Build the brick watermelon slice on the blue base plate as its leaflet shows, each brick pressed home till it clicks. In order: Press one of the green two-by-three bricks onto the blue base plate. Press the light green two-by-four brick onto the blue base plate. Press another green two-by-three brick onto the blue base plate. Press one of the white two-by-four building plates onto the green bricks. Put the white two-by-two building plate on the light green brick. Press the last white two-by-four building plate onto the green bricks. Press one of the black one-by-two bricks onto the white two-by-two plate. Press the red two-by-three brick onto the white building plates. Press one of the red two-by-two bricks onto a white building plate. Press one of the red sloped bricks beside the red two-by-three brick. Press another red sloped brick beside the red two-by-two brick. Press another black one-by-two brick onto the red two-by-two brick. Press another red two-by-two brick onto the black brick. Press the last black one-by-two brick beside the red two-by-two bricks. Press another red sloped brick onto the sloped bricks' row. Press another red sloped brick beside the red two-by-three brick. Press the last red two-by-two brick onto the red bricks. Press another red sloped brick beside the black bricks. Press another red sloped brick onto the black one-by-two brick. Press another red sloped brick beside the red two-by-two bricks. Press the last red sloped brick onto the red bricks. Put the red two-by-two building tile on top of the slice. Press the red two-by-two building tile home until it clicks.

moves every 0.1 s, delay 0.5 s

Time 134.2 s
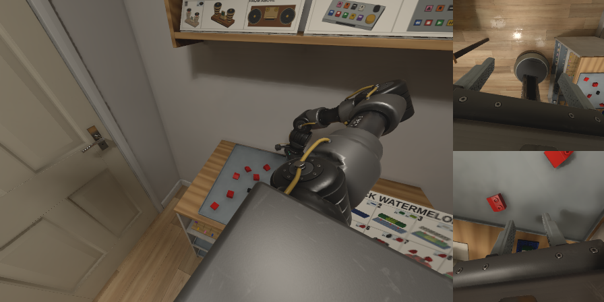C541 R577657392500600500487500599046e602548352 L365556270500600500558500582110e401491217 E446541

R456508511500492500500
R468507508500494500500
R481505505
R491503502501498500500
hold
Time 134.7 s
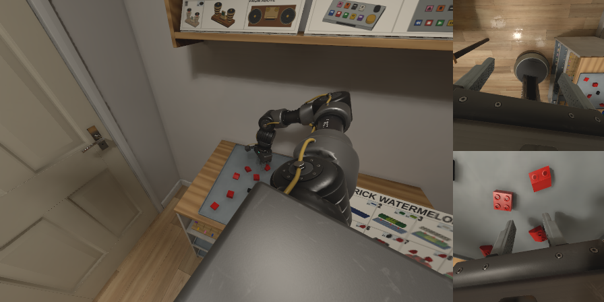C541 R542662401500600500466500594046e582561368 L365557270500600500558500582110e401491217 E446541

hold
hold
hold
R500506500
R501512500500499500500e494501503
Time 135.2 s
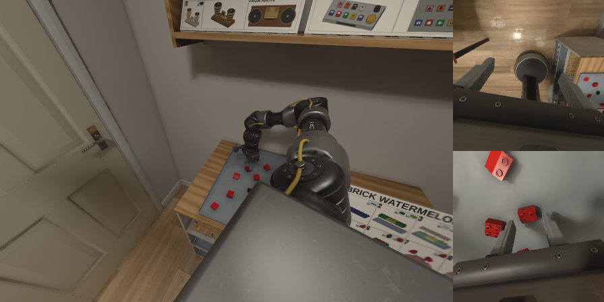C541 R532665403500600500460500592046e575565372 L365557270500600500558500582110e401491217 E446541

R501514500
R500511500
R501508499
R500504499500500500460
R499501499500500500460
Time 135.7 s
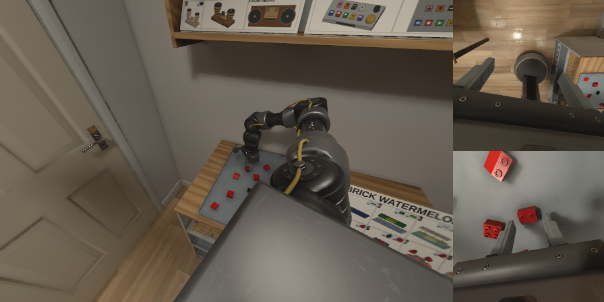C541 R533668403500600500460500592046e574566372 L365557270500600500558500582110e401491217 E446541

R499500499500500500460
R499500500500500500465
R500500500
hold
hold
